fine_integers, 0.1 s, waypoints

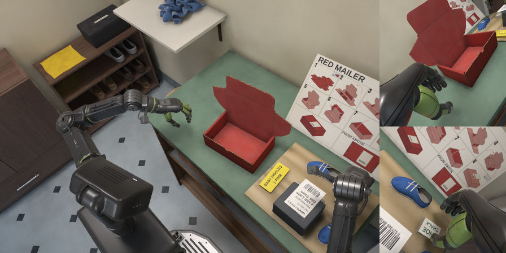R 605 -332 87, 2 -8 -100, 99 16 1, 55, tips 15 12 124, 21 82 125, 4 81 125, -13 82 122, -28 85 109. L 416 257 117, 16 -24 -96, -88 41 -25, 32, tips 15 -23 124, 21 -70 125, 4 -70 125, -12 -71 121, -27 -73 109. Base. Camera 82 -394 1025, 30 54 -79, 74 -66 -17
60550,-33204,8702,19881,23449,-726,5468,1484,1196,12399,2095,8192,12494,361,8138,12506,-1256,8228,12160,-2753,8481,10884,41629,25701,11730,-16372,26339,-4521,3169,1472,-2305,12450,2056,-6966,12522,370,-6984,12530,-1249,-7101,12127,-2716,-7261,10924,0,0,0

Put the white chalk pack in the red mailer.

59797,-33220,4950,20239,23079,-715,5437,1516,1265,12397,2092,8209,12495,364,8151,12508,-1252,8286,12161,-2763,8483,10886,41590,25625,11766,-16354,26393,-4537,3187,1486,-2276,12455,2058,-6960,12524,365,-7071,12537,-1246,-7125,12123,-2713,-7314,10926,9,-1,5
